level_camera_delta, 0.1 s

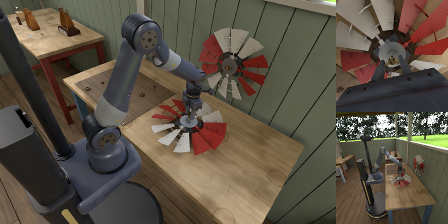R 140 677 723, 0 100 0, 41 0 -91, 39. Base. Camera 779, 3 68 73, 100 -4 0

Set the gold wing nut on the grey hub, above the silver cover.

R501501500500500500490
